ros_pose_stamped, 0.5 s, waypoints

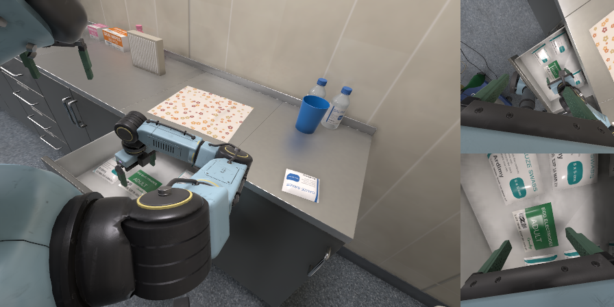R 444 -123 70, 9 8 -99, 70 -71 1, 110. L 515 15 386, 0 0 -100, 0 -100 0, 110. Camera -108 -254 656, 70 -24 -67, -22 -97 12
right_pose: {position: {x: 0.4438, y: -0.1233, z: 0.0696}, orientation: {x: -0.923, y: -0.379, z: -0.058, w: 0.019}}
right_gripper: {position: 0.1100}
left_pose: {position: {x: 0.5154, y: 0.0153, z: 0.3858}, orientation: {x: -1.000, y: 0.000, z: 0.000, w: 0.000}}
left_gripper: {position: 0.1100}

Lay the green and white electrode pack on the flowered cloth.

right_pose: {position: {x: 0.4446, y: -0.1186, z: 0.0154}, orientation: {x: -0.921, y: -0.384, z: -0.059, w: 0.018}}
left_pose: {position: {x: 0.5153, y: 0.0154, z: 0.3858}, orientation: {x: -1.000, y: 0.000, z: 0.000, w: 0.000}}
